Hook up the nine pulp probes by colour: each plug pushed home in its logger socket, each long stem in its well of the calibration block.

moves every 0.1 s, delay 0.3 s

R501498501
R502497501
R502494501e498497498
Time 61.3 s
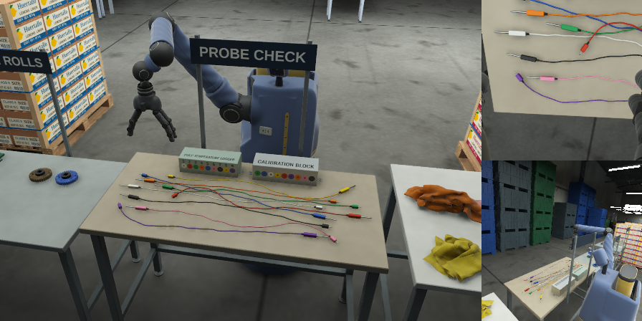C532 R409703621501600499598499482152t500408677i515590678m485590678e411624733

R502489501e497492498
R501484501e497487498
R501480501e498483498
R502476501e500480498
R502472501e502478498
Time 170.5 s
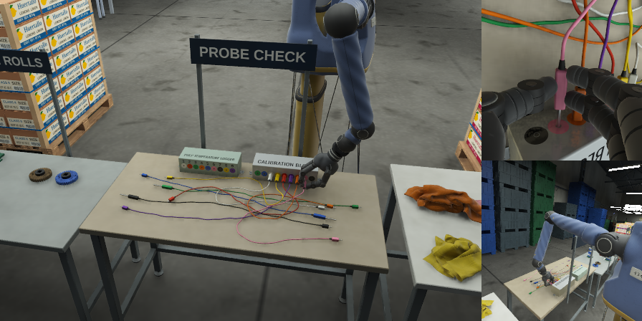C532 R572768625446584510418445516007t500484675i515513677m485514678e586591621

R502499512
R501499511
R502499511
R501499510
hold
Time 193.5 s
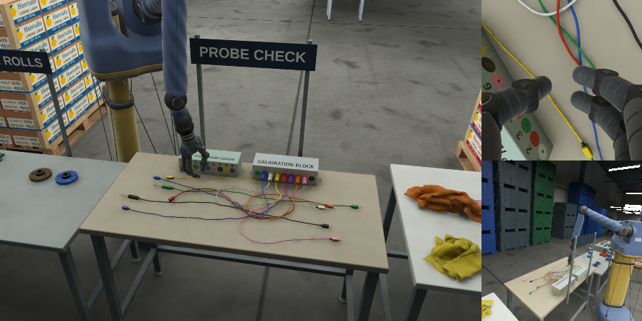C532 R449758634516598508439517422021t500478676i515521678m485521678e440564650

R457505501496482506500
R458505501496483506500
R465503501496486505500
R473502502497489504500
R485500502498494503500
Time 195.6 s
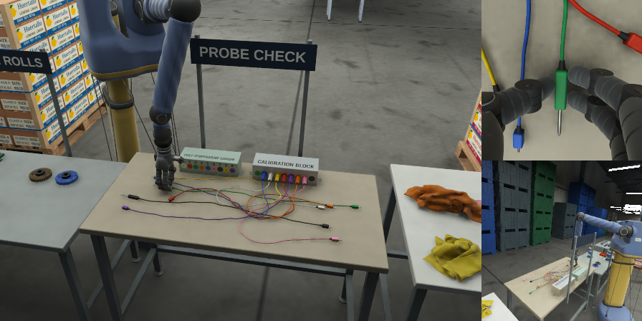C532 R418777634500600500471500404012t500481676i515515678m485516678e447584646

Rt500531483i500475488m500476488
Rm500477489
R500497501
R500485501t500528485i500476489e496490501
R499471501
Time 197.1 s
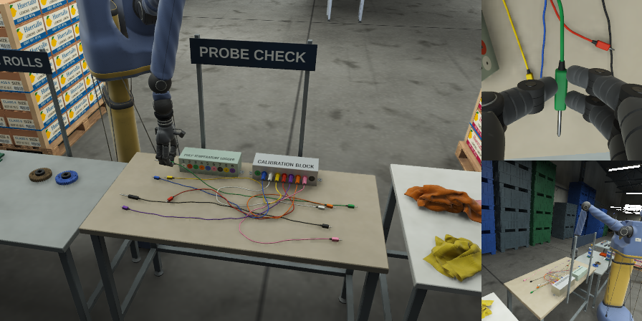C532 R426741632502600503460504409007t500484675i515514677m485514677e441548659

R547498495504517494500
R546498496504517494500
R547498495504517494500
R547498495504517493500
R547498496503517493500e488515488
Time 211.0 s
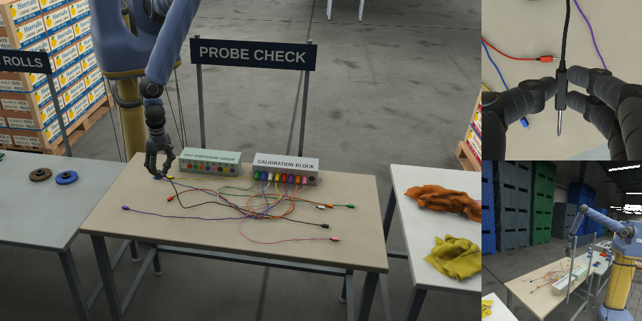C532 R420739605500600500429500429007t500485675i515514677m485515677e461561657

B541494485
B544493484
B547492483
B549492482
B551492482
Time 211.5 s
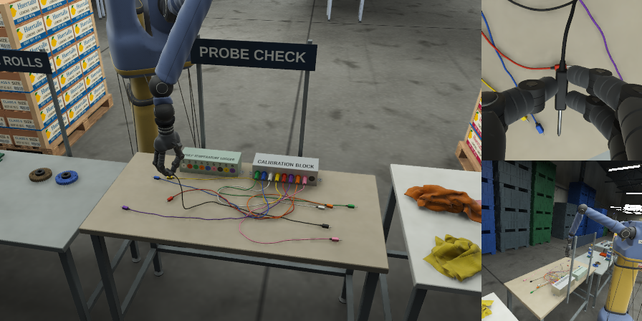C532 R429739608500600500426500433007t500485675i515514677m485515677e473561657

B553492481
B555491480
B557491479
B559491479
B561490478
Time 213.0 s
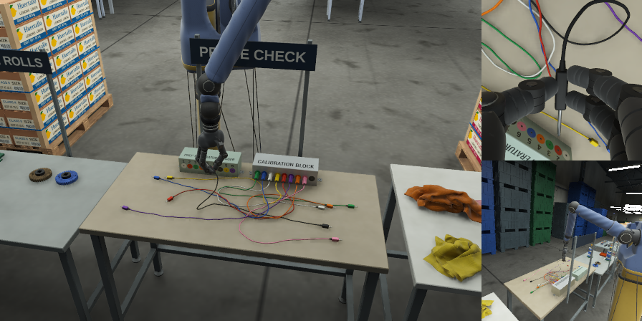C532 R474739611500600500411500454007t500485675i515514677m485515677e528561649

B570489475
B570489475
B569489475
B569488475
B569488475
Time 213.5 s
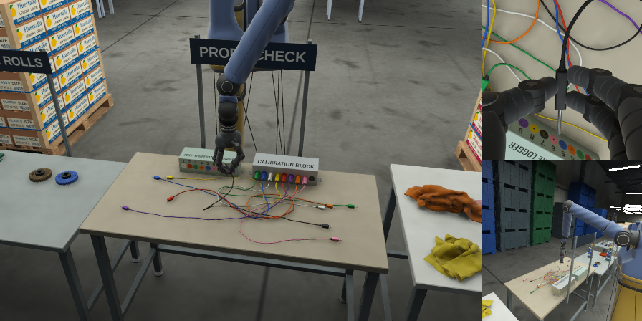C532 R491739610500600500407500462007t500485675i515514677m485515677e548561642

B567489476
B566490476
B565490476
B564490477
B563490478
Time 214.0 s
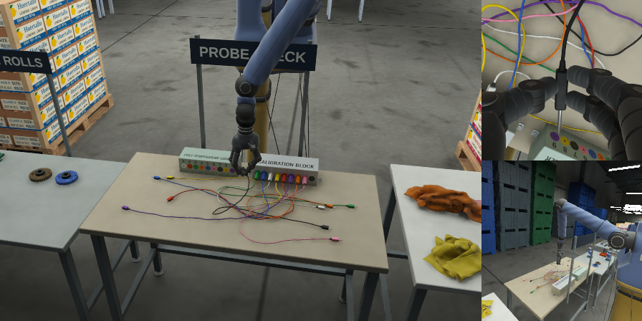C532 R507739607500600500404500471007t500485675i515514677m485515677e567561633

B561490478
B559490479
B558491479
B555491480
B553491481
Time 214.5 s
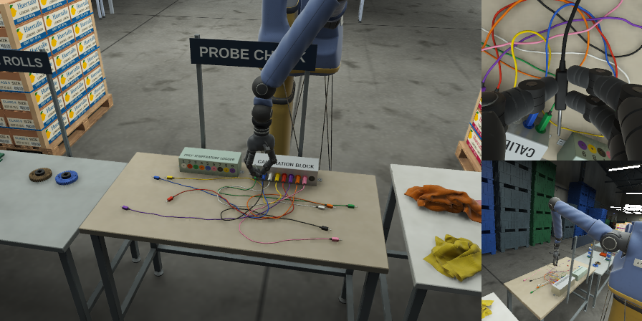C532 R522739603500600500402500479007t500485675i515514677m485515677e584561624

B551492482
B549493482
B546493483
B544493484
B541493485
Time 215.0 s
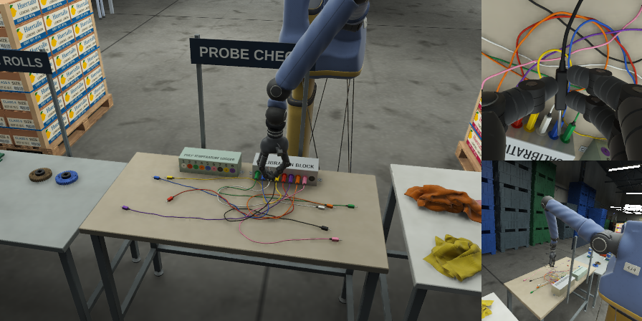C532 R534739598500600500401500486007t500485675i515514677m485515677e597561615

B538494486
B535495488
B532495489
B529496489
B526496490
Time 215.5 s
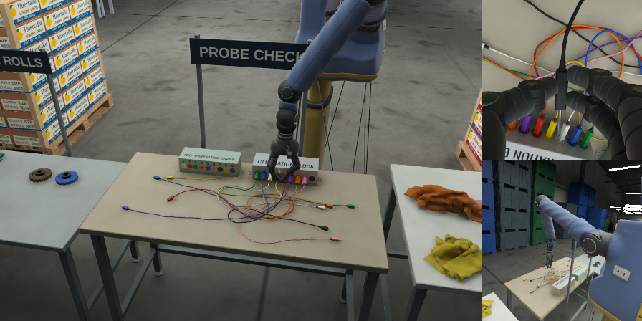C532 R543739594500600500400500492007t500485675i515514677m485515677e607561608

B523496492
B520497493
B517498494
B513498495
B510499497
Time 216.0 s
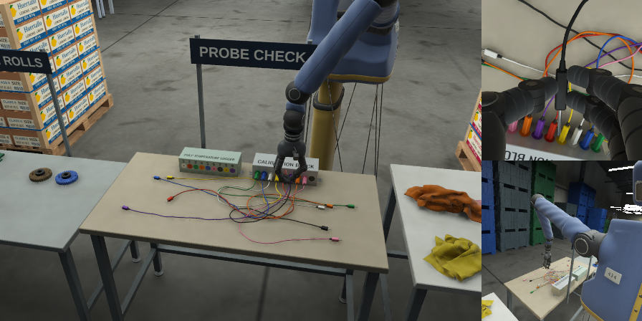C532 R549739592500600500400500495007t500485675i515514677m485515677e613561603

B507499498
Rt500528485i500475488m500475488
hold
hold
hold
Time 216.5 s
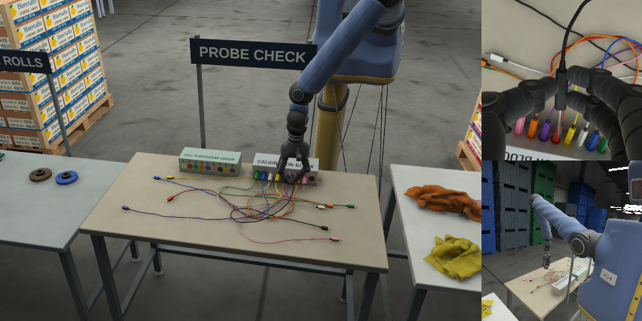C532 R551739591500600500400500496007t500485675i515514677m485515677e615561601

hold
hold
R510505508500502505500
R520513516500504510500
R529520523500506515500
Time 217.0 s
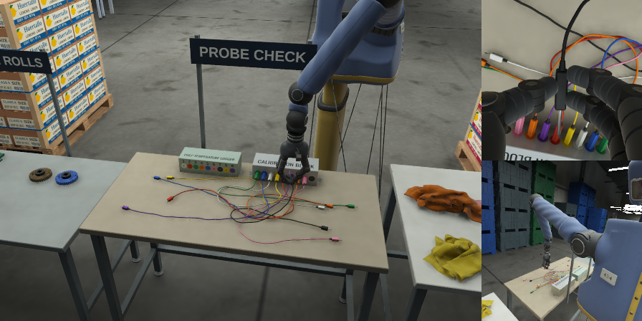C532 R551739591500600500400500496007t500485675i515514677m485514677e615561601

R533523526500507518500
R534526526500508519500
R532529525501508518500
R530533522502507518500
R528534519502507518500
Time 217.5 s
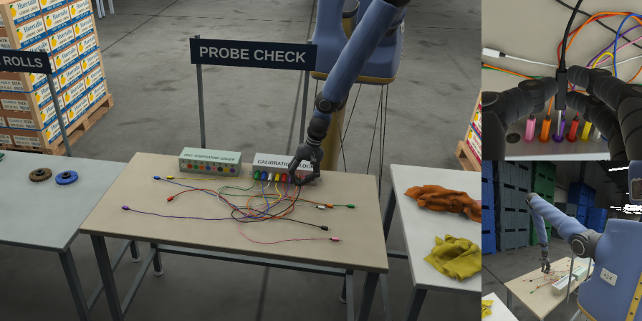C532 R564750602474596501404474508007t500485675i515514677m485514677e623562598

R522530514501506516500
R516524509501505512500
R509513506501503507500
hold
R500499502
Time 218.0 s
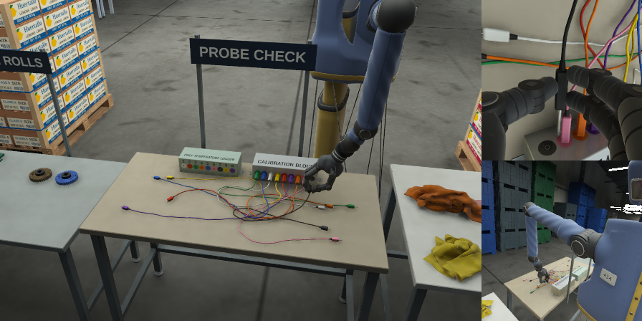C532 R576766610448585509417448518007t500485675i515514677m485514677e621583592

hold
hold
hold
R499499500
R499499500
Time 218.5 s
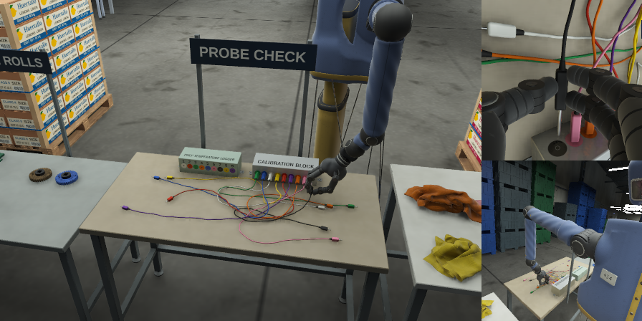C532 R577767611446584509418446518007t500485675i515514677m485514677e620585591

R499499500
hold
hold
hold
R501500508500499500500
R502501515
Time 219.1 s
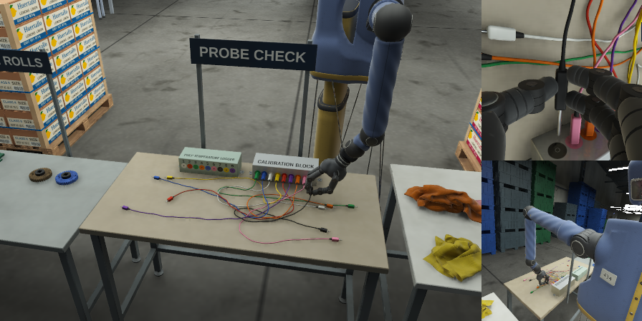C532 R577768610446584509418446518007t500485675i515514677m485514677e620585591

R503501517500499500500
R503500516501499500500
R502499512
R501499509
R500499508
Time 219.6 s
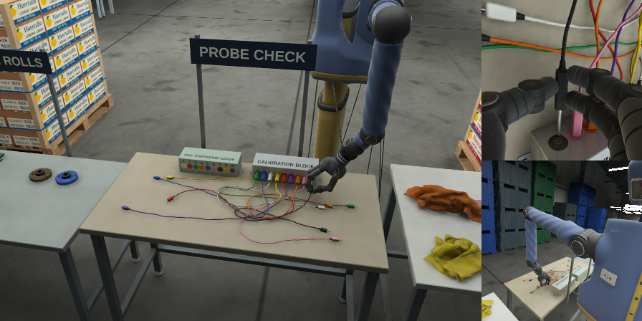C532 R578768616446584509418445516007t500485675i515514677m485514677e620587591

R500499507
R500499505
hold
hold
R500499501
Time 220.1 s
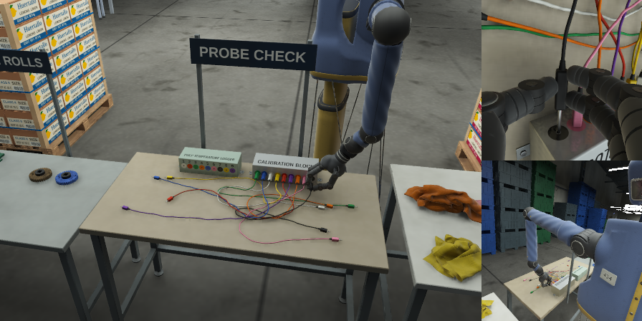C532 R579768619446584509418445516007t500485675i515514677m485514677e619588591

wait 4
R500498502
hold
R500499501
hold
R501499505
R502499511
R502499515
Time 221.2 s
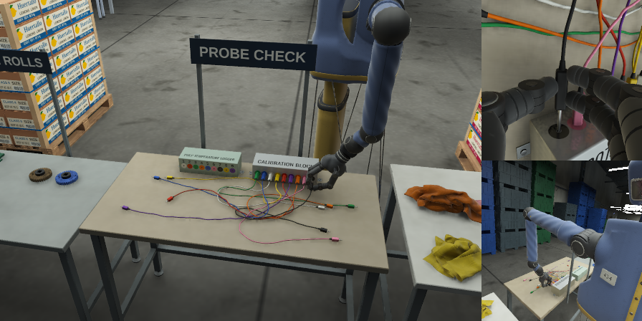C532 R579768620446584509418445516007t500485675i515514677m485514677e619588591

R502498517
R503498517
R502499514
R503499516t500530484i500476489m500477489
R503498513
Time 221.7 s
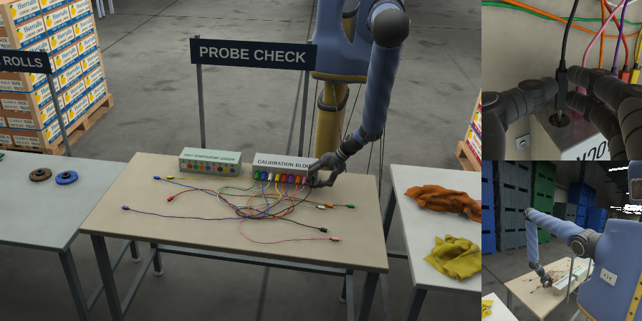C532 R580768624446584508418445516007t500485675i515514677m485515677e619589591

R502499512
R502498512
R502498510
hold
hold
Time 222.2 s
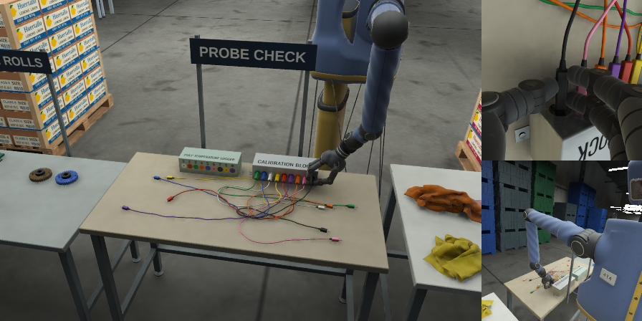C532 R581769629446584509418445516007t500485675i515514678m485515677e619590591

R502499508
R502499509
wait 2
R501498506t500515493i500487495m500488495
R501498503t500499500i500499500m500499500
R501499502t500499500i500501500m500501500
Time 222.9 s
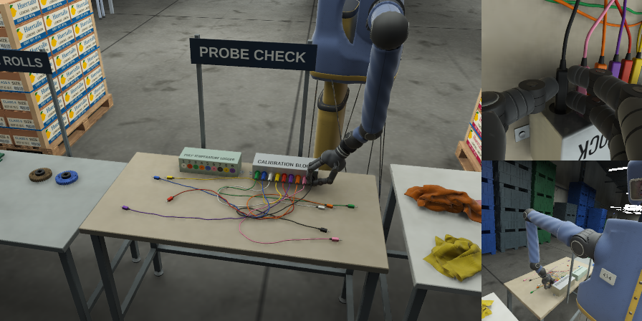C532 R581769629446584508418445516007t500485675i515515678m485515677e618591591

Rt500498500i500503500m500502500
R500499502t500497500i500503500m500503500
hold
hold
R500498500t500498500i500502500m500502500
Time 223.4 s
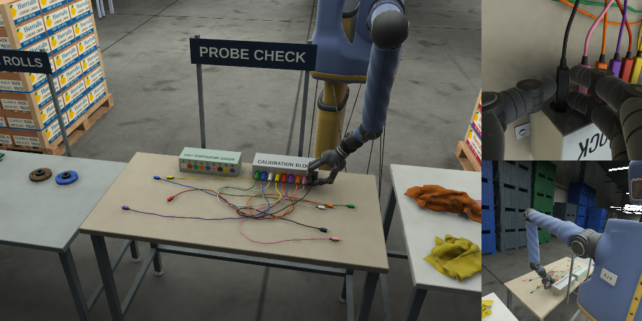C532 R581768629446584509418445516013t500482676i515518678m485518678e618590591

R502491497i500502500
R505482495t500498501
R506476494499500498500t500498501m500501500
R504472495499500495500
R501464498499501492500i500501500e510450512
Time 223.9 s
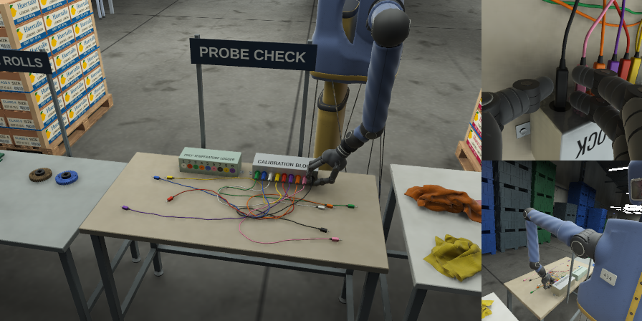C532 R582765627446584509418445516019t500479676i515520678m485520678e620586591

R499457501499501489500t500496500i500504500m500504500
R499454506498500486500t500488500i500512500m500512500
R500456511498500486500t500480500i500520500m500520500
R501463512498500489500t500479500i500521500m500521500
R501473509499500491500
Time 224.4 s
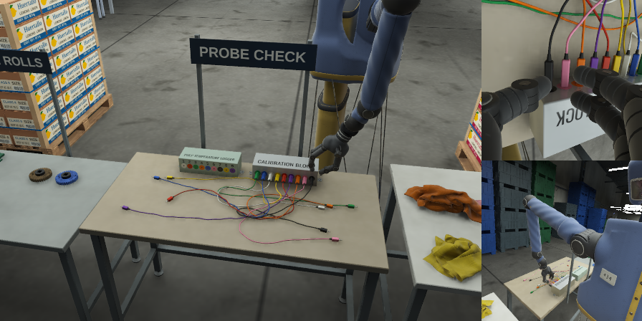C532 R583746627460591507410459517028t500474677i515524678m485524678e626558599

R499486505m500508500
hold
hold
R501499501
hold
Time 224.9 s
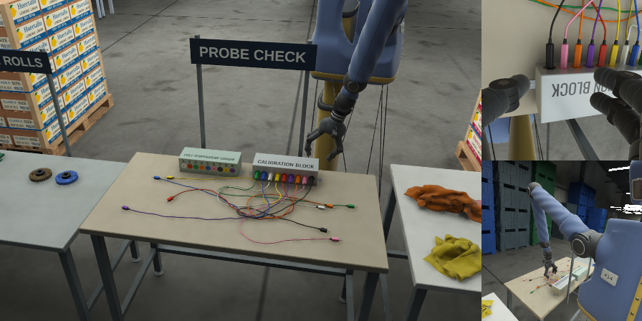C532 R584734630472596505406471518069t500453677i515545678m485545678e627544606

hold
R499498502
R499498502
hold
hold
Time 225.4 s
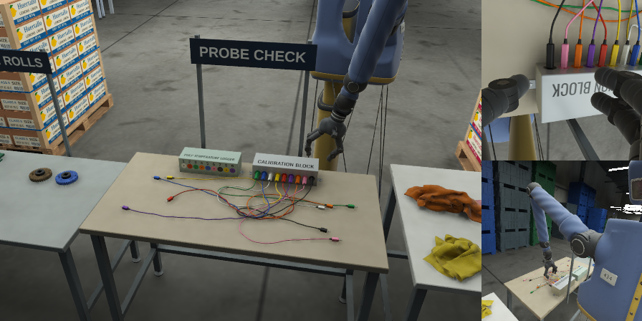C532 R584734630472596505406471518069t500453677i515545678m485545678e627544606

Ri500501500m500501500
R500499502t500493502i500507501m500507502
Rt500482504i500521503m500520503
Rt500464502i500534502m500536502
Rt500465499i500534499m500536498
Rt500473496m500523497
Ri500515497m500513497
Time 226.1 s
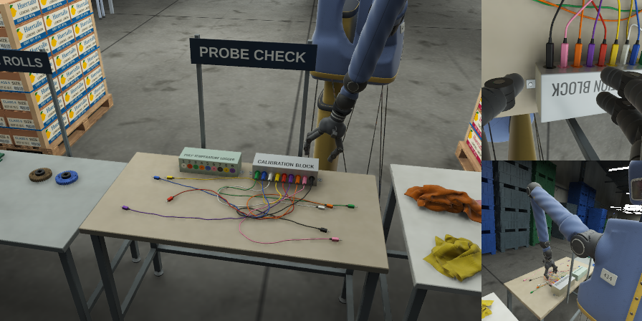C532 R584734630472596505406471518105t500436681i515563682m485563682e627544606

Rt500493498
Rt500497499
R500499501t500502500i500498500m500498500
R503501498499504499500t500513500i500488500m500488500
R507504495498508499500
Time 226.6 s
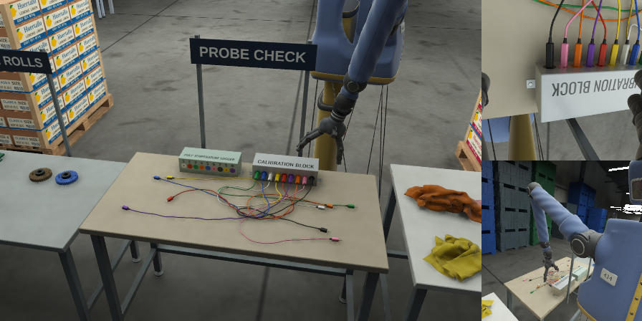C532 R584734630472596505406471518152t500408677i515590678m485590678e627544606

R509506493498510499500t500511499i500490499m500489499
R509507493498511498500t500508499i500490499m500489499
R510507493498512498500t500506500i500489500m500489500
R510507492498512498500t500506500i500488500m500488500
R510507492498511498500t500506500i500488500m500487500
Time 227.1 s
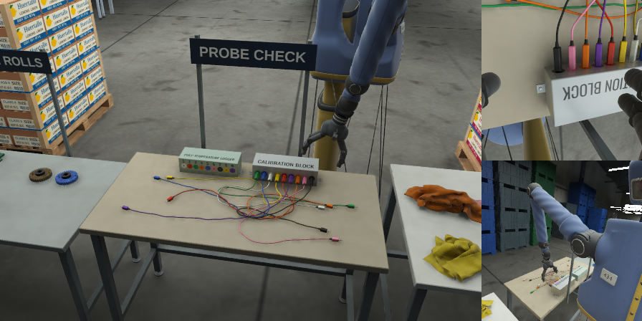C532 R588737627475596507409474532129t500423676i515576678m485575678e626545606

R510507493498511498500t500507500i500488500m500488500
R510507493498511499500t500507500i500488500m500488500
R510507492498512498500t500508500i500488500m500487500
R510507492498512498500t500509500i500488499m500488497
R510506493498511498500t500509500i500488494m500488492
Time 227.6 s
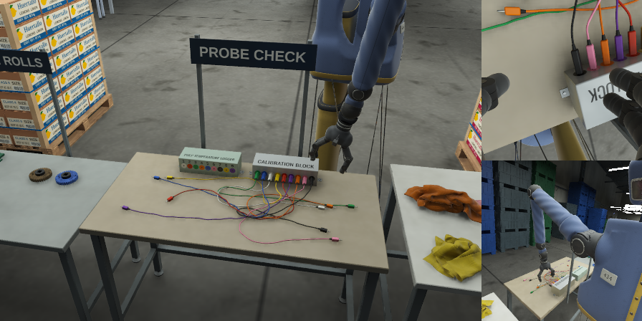C532 R593741622479597509417478552102t500433677i515558678m485557678e623547605

R510506493498511498500t500510500i500488488m500487485
R509507492497511498500t500510500i500487483m500488485
R510507492497511499500t500510499i500489488m500489490
R510507493498512499500t500512491i500490493m500490496
R510507492498512498500t500512486i500490498m500491499
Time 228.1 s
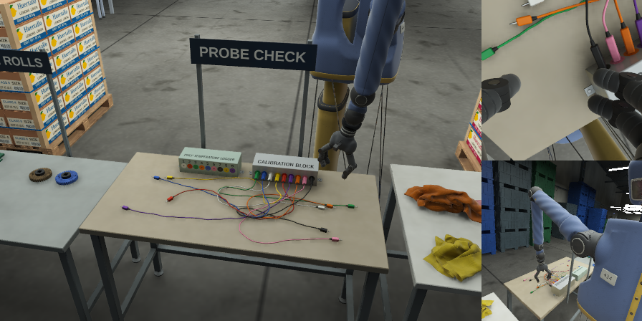C532 R599746617485598509430483569068t500446677i515538667m485536665e620550605

R510507492498511498500t500512484i500494499m500494499
R510506493498511498500t500511489i500495499m500495499
R510506493498512498500t500508495i500496500m500497500
R510507493498512498500t500507498
R510507492498511498500t500505500
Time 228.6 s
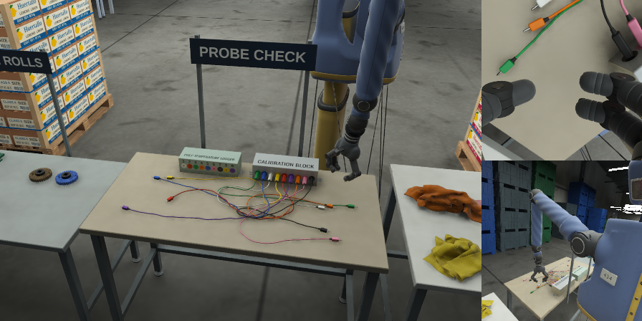C532 R605750612489599509447487584037t500465660i515526660m485525660e617553604

R510507492498511498500t500505500
R510507493497511499500i500499499m500499499
R510507493497511499500i500499500m500499500
R510506493498512498500t500502499i500498499m500498499
R509506492498512498500t500505497i500495498m500495498
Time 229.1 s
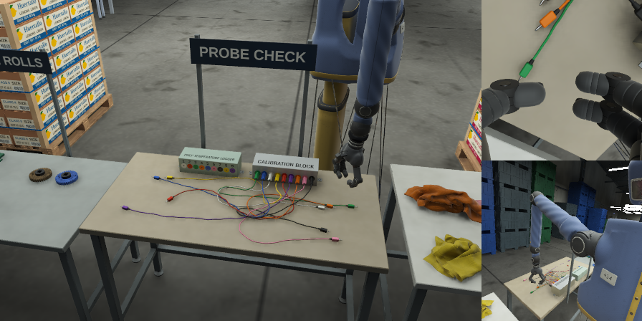C532 R611754608494600507466491594026t500474659i515522660m485522660e614557603

R510507493498511498500t500502500i500501500m500501500
R510507493498511498500
R510507492498512498500m500503501
R510506492497512498500
R510506493497511499500
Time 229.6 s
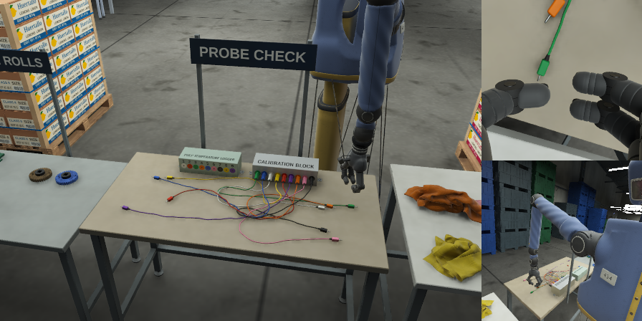C532 R616759603499600505487495599021t500477658i515521659m485521659e611562602

R510507493498511499500
R510507493498511498500
R510506493498511498500
R509505494498510498500
R505503497499506499500
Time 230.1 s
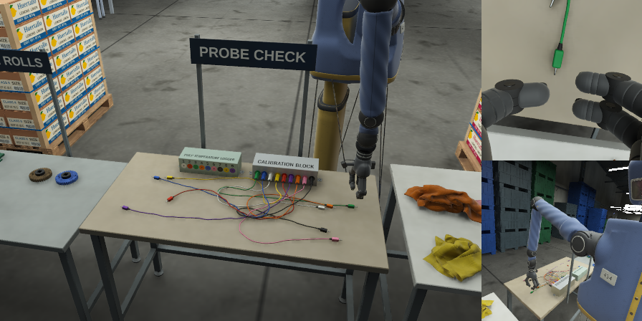C532 R622763598502600501509499600023t500476658i515522660m485522660e608566601

R502500500499502500500
R500499501
hold
hold
hold
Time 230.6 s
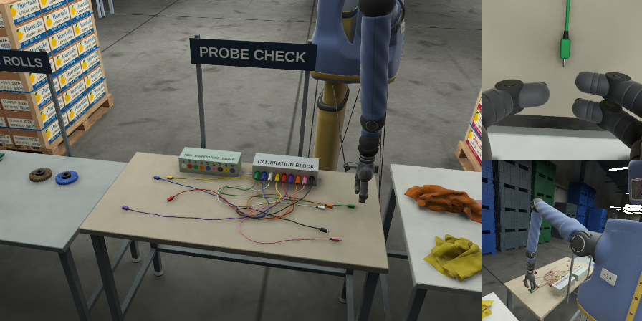C532 R625765596503600499519501598023t500476658i515522660m485522660e607569601

hold
hold
R500499501
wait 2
R490506503
R481513505
R477518506
R478518505
R485517505
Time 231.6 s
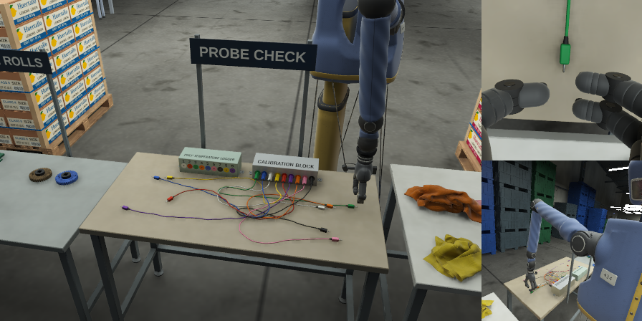C532 R621768597503600499518500598023t500476658i515522660m485522660e607572600

R492513503500500500500t500505500i500496500m500496500
R498512502t500506500
R499512501i500496500m500495500
R500507501t500504500i500496500m500495500
Ri500496500m500496500
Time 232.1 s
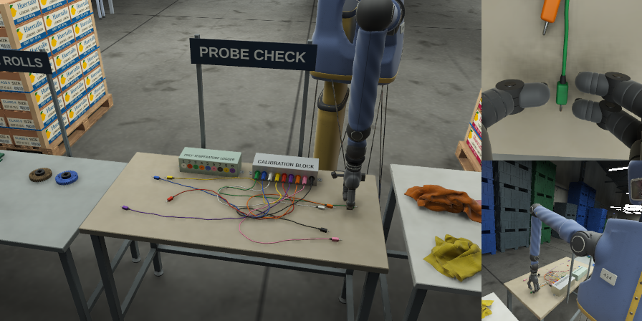C532 R614778598504600499518500598017t500480658i515520660m485520660e607580597

Rt500502500i500496500m500495500
Rt500503500i500496500m500495500
R500499501t500501500i500496500m500495500
Rt500498500i500496501m500501500
Ri500496501
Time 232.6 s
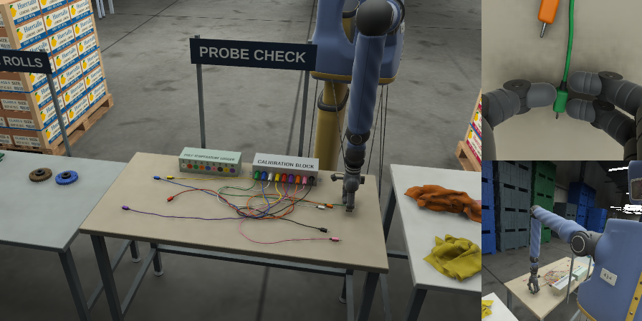C532 R614780598504600499519500598008t500484659i515515660m485514660e607582597

Ri500495500
Ri500495500
Ri500494500
Rt500506498i500497498m500496499
Rt500514493i500491494m500490495
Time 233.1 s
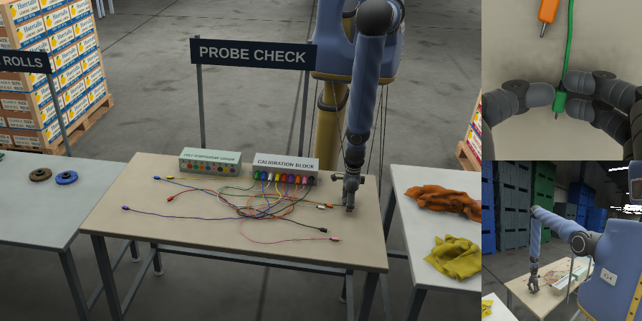C532 R614780598504600499519500598008t500482659i515509661m485515660e607583596

Rt500521487i500486489m500484491
Rt500520487i500484489m500483490
R499497501t500520487i500483489
R498487502m500483491
R496474503501498500500t500520487
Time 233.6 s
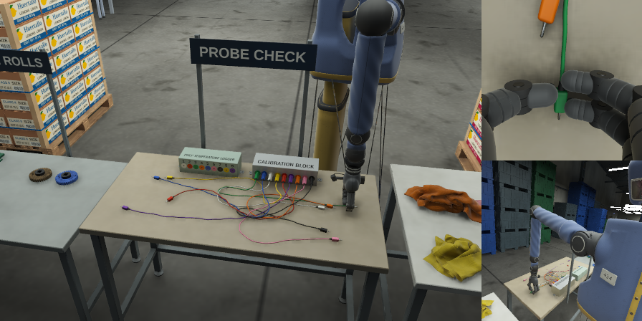C532 R614780598503600499519500598004t500485658i515509661m485514660e607583596

R488463506502494500500i500482488
R480457510504490499500
R473457511505488499500
R470460511505488499500
R465468510506488500500e504479508
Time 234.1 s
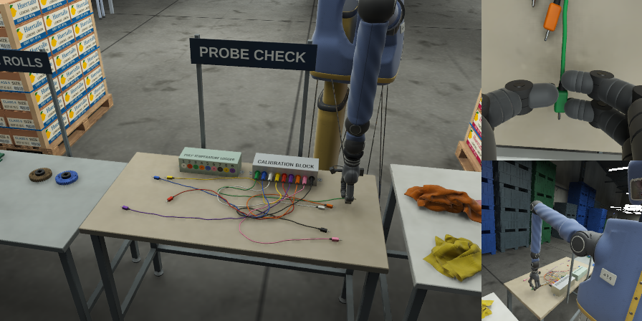C532 R609766600504600502510497599003t500485659i515509661m485514660e608568600

R459477510506487501500
R454486509505487501500
R450493509505487502500
R448496509505487502500
R447497509505487502500
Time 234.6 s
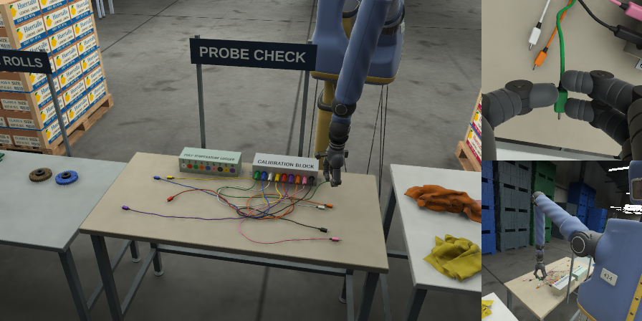C532 R589751606501599512486488598003t500485659i515509661m485514660e612556604

R447497509505487502500
R448497510505488502500
R448497510505488503500
R447497510505487503500
R447497509505487503500
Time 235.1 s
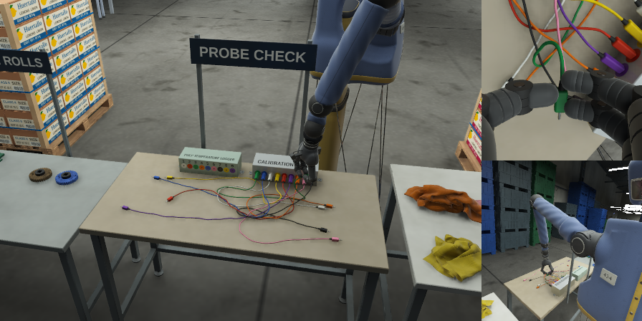C532 R560750610494598521464478591003t500485659i515509661m485514660e613564601

R448497509505487502500
R448497509505487502500
R448498510504487503500
R448498510504487503500
R448499510504487503500
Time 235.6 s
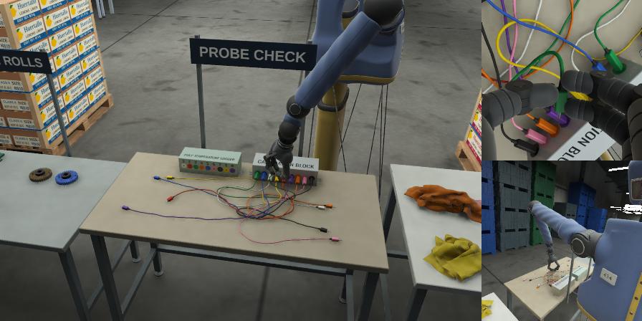C532 R531749615485595528444468576003t500485659i515509661m485514660e612577596

R449501510504487504500
R449502511504487504500
R450504512503487504500
R449506513502487505500
R450508513502487506500
